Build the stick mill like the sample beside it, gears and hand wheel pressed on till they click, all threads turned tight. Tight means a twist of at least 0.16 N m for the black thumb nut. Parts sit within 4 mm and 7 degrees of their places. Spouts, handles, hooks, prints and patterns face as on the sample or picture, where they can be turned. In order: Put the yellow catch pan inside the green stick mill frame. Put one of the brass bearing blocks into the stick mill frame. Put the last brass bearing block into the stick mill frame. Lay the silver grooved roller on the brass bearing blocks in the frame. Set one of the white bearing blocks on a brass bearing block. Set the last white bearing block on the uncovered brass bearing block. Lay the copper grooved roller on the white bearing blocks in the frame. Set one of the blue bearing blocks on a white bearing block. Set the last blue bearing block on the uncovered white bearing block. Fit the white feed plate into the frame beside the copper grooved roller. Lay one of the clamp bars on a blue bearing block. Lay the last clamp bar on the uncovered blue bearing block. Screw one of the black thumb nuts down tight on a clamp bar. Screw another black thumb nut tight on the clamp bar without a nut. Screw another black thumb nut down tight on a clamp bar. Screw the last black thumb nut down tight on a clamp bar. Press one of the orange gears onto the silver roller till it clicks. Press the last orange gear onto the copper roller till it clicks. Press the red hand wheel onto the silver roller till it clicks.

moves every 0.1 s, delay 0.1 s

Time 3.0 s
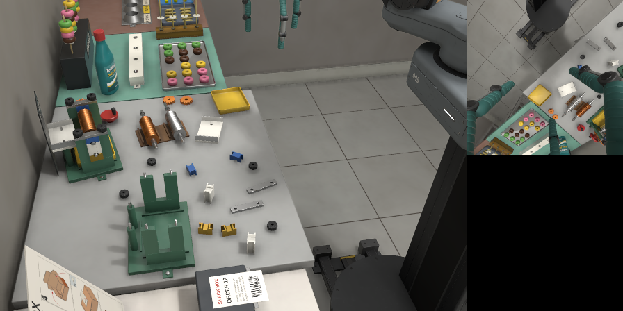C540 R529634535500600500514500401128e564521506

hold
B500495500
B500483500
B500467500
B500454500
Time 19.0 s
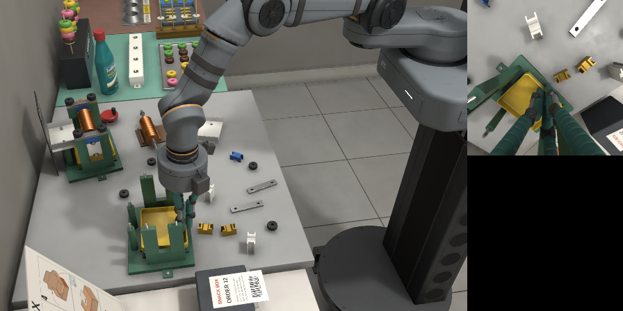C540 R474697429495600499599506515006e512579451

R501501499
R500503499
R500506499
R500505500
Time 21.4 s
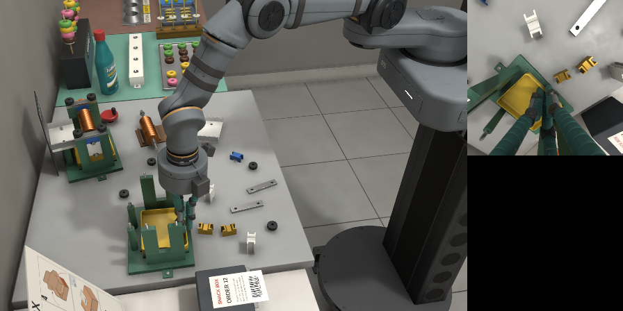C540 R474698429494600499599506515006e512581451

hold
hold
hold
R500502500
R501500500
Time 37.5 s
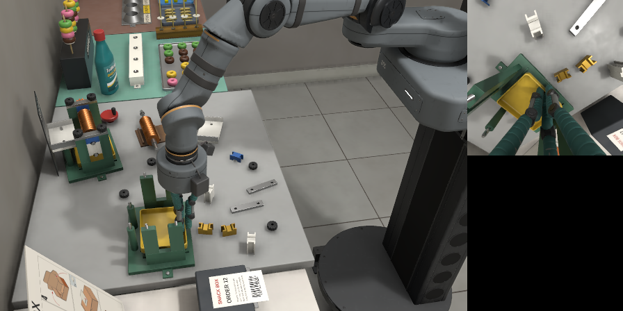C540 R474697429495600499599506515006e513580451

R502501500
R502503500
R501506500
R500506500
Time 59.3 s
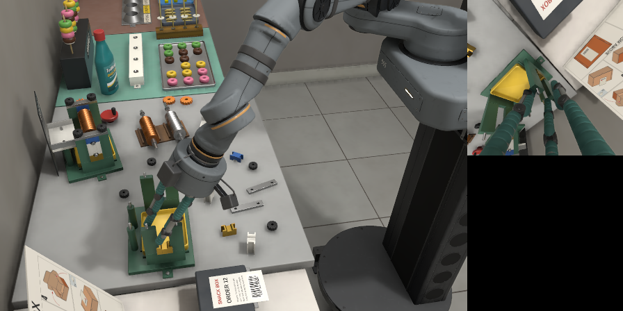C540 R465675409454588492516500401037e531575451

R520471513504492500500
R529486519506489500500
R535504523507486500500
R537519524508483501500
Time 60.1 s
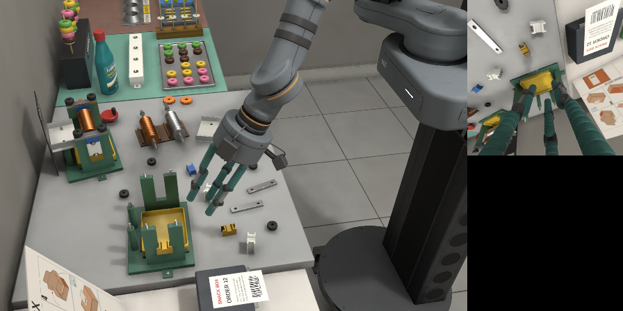C540 R489674424454588490550517415040e547565463

R518530511504490501500
R510518507502494500500
R505508503
R501503501
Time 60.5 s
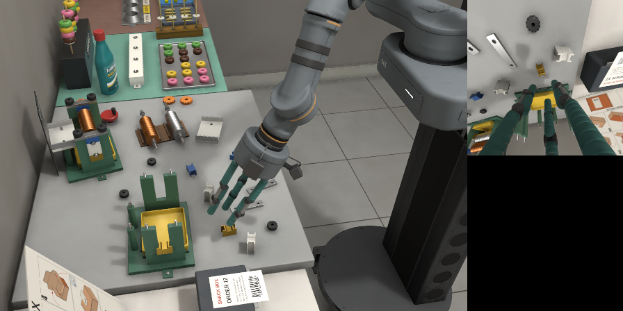C540 R497686428454588489562523425040e552575466

R500501500500500500500
hold
hold
hold
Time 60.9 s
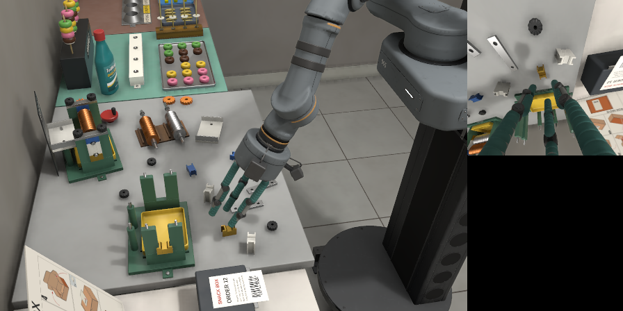C540 R497688429454588489563523425040e553575466

R500503500
R500508500
R499515500
R499520500501500500500
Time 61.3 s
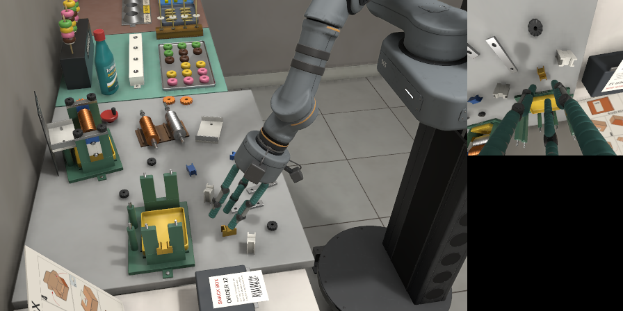C540 R497690429455588489562523425040e552577466

R500521500
R500518500
R500512500
R500506500
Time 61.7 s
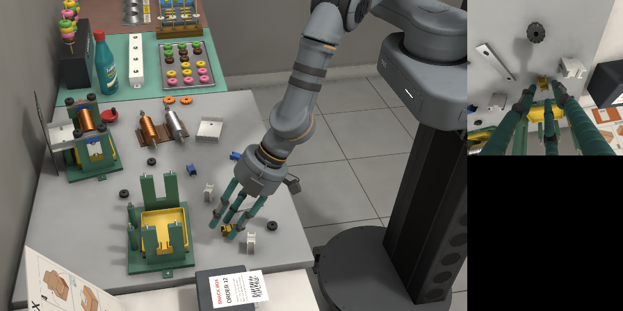C540 R497699429455589490562524426040e552584464

hold
hold
hold
R500500500500500500480
hold
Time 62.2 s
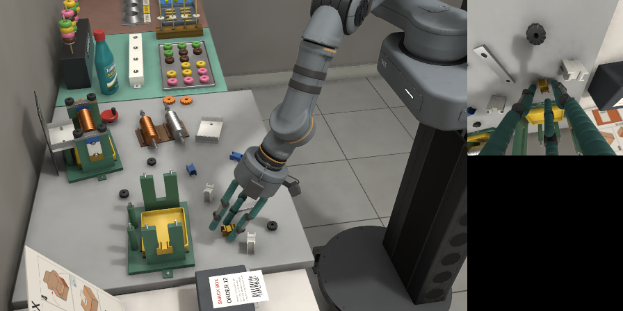C540 R497699429455589490563524426040e552586464

hold
hold
hold
hold
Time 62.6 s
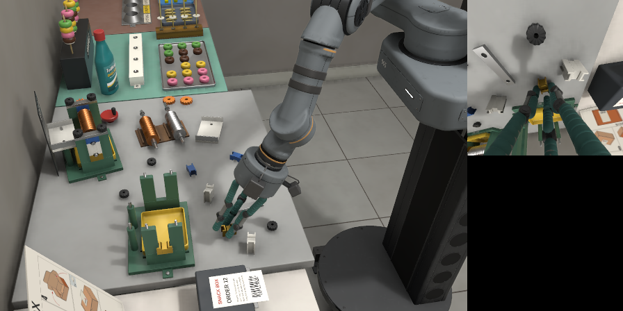C540 R497700429455589490562524426022e552586464

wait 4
R500496500
R499490500
R496479502
R491470505500501500500
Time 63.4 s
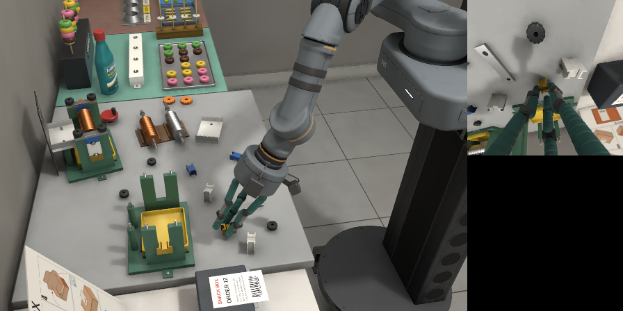C540 R497697429455588490563524426022e552584465

R480462508
R470457512500502500500
R462456515500503500500
R458457517500503500500
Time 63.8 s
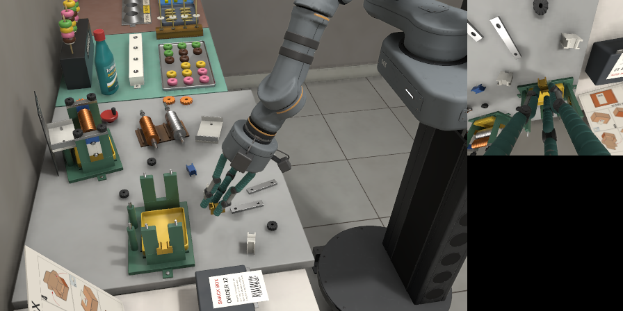C540 R489682432454588490561523425022e547570468

R455462518501503500500
R454469519
R457483518500502500500e471486504
R463495516500503500500e474496500
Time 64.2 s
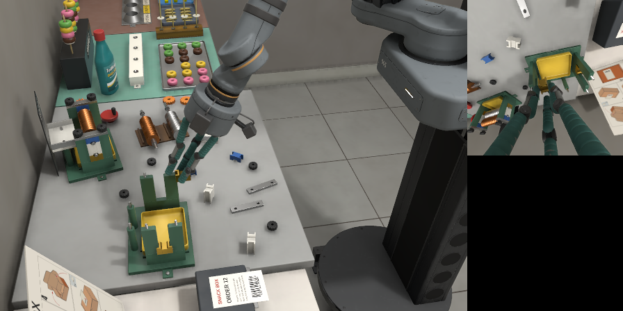C540 R470665440454589492559523423022e535556472

R474505511
R485511506
R493510504
R497506502
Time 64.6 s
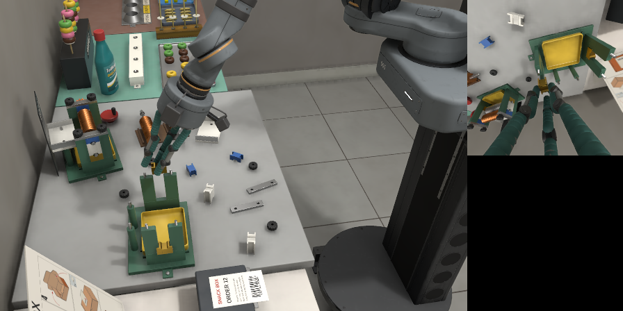C540 R459667445455589493557523421022e526557472

R499503501
hold
hold
hold
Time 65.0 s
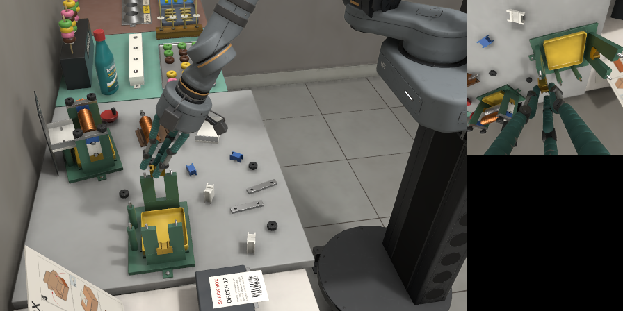C540 R458668446454589493557523421022e526559473

hold
hold
R500501500
R500502500500500501500
R500503500
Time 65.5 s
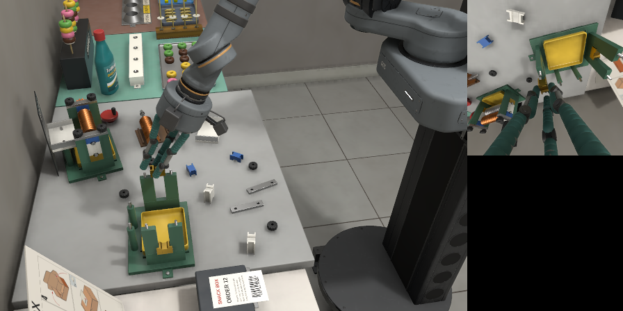C540 R458669446454589493557523421022e526559473

R500504500
R500505500
R500505500
R500504500
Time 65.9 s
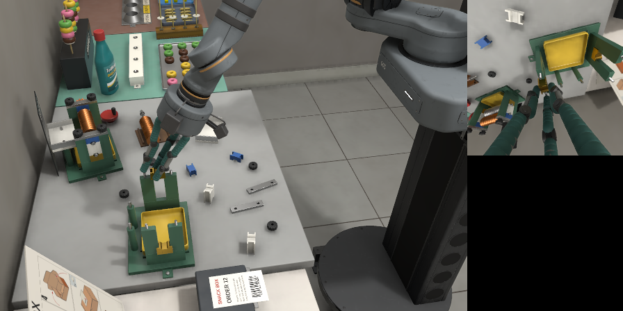C540 R458671446453588493557524421022e526562473

hold
hold
hold
R501500499503493500500
R502501499507486501500
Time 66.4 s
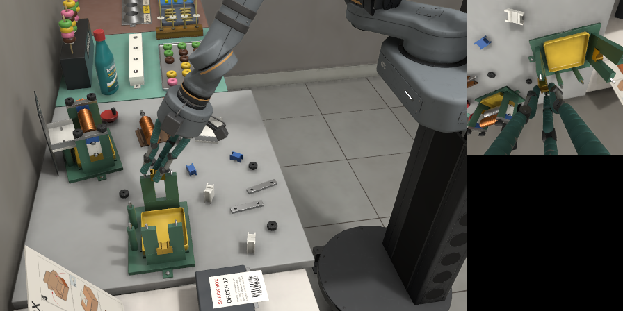C540 R458671446453588493557524421022e526563473

R502501499509484501500
R502501499509484501500
R502501499509483501500
R503501499509482501500
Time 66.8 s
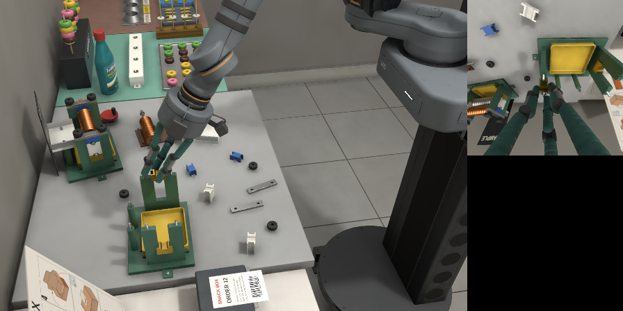C540 R458672445453588493571533438023e525562472

R503501499509482502505
R503501499508482502500
R502502499506487500500
R502504500503492500510
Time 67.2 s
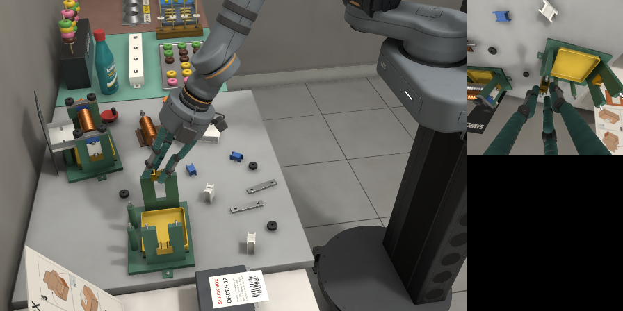C540 R459672444453588494581540458025e525561471

R502507500
R502510501501496499500
R500509500500499499500
R500509499499500500500
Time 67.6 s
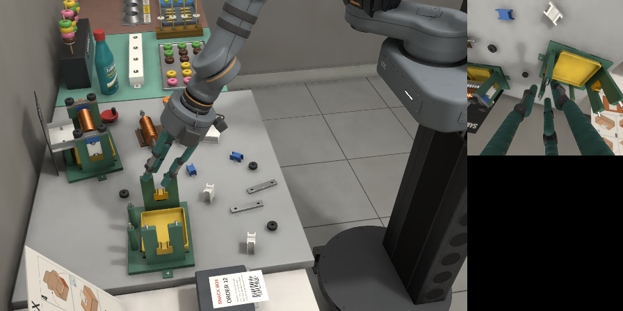C540 R459674445454588494583541463035e525563471

R500506500499500500490
hold
hold
hold
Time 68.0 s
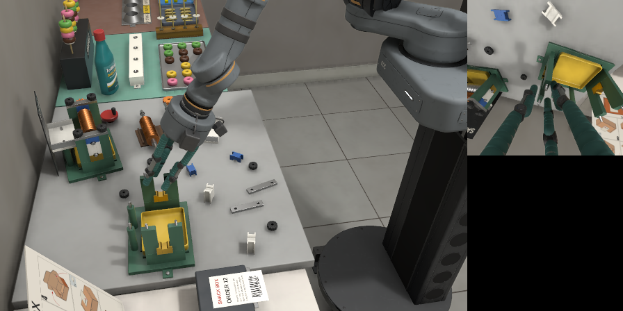C540 R459677445454588493583540462031e524565471

hold
hold
R500503500
R500507499500501500500
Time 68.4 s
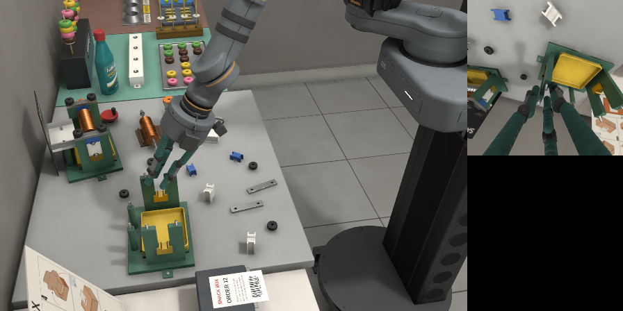C540 R459677444454588493583540462025e524565471

R500513499
R500516499
R500517500
R499517501
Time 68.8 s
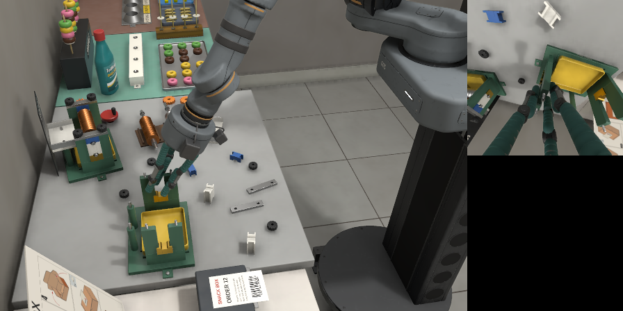C540 R459683444454588493583540461025e524570470

R500515500
R500512500
R500513500
R500515500
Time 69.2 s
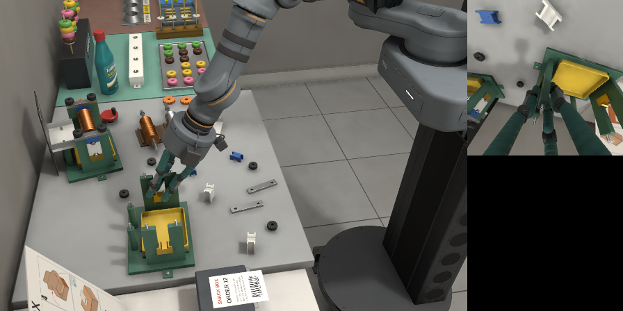C540 R459686444453588493582541461026e524575471

hold
hold
R500508500
R500502500499500498511
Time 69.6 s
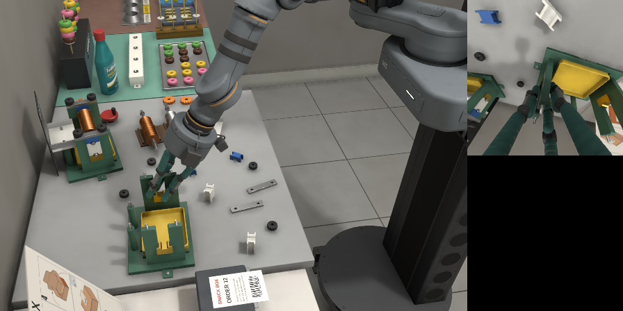C540 R459686444452588494582542461026e524576471

R500501500
hold
R500501500
hold
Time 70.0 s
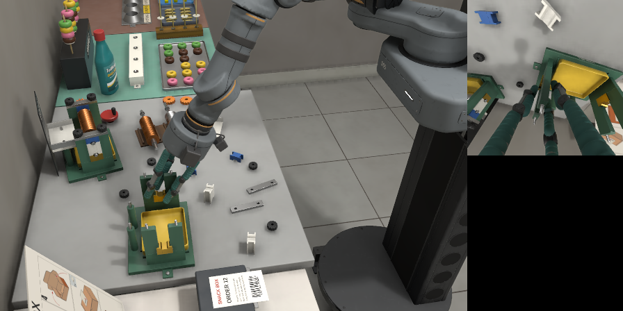C540 R459686444453588493583541461036e524575471

hold
R500494500
R500485500
R500469500
R500456501
